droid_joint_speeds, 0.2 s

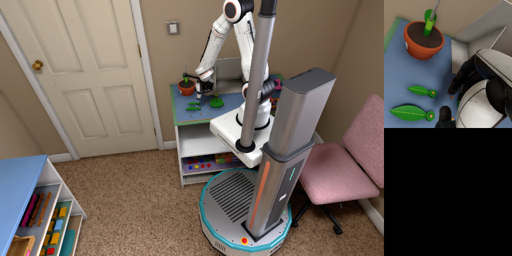R joints -10 19 137 -105 27 142, 534 15 863, 5 13 -99, 72 -69 -5, 13, tips 25 42 155, 25 91 156, 9 62 105, -14 57 94, -31 55 85. Torso joints 576. Base. Camera -574 730 1766, 64 -37 -67, -53 -85 -4

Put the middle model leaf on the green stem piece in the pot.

[-0.33, 0.65, -0.30, 0.18, 0.62, -0.05, 0.91, 0.000, 0.000, 0.000, 0.000, 0.000, 0.000, 0.000, 0.000, 0.000, 0.000, 0.000, 0.000, 0.000, 0.000, 0.000, 0.000, 0.000, 0.000, 0.00]
